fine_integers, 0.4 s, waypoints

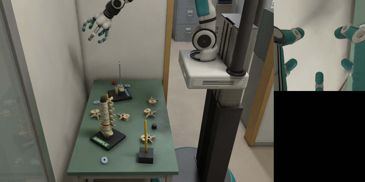R 654 -146 1225, 62 -20 -76, -34 81 -48, 92, tips 0 -55 147, 52 -17 147, 32 44 147, -32 44 147, -52 -17 146. Base. Camera 396 1250 1679, 1 -86 -51, -100 -1 0
65383,-14605,122519,-6585,24109,-5006,9238,0,-5464,14675,5191,-1690,14652,3163,4361,14678,-3173,4378,14677,-5196,-1715,14634,0,0,0

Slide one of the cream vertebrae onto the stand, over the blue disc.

68313,-9445,109253,-7362,24953,-3393,9269,0,-5509,14671,5213,-1733,14655,3200,4345,14649,-3200,4401,14681,-5166,-1714,14633,-20,-14,0
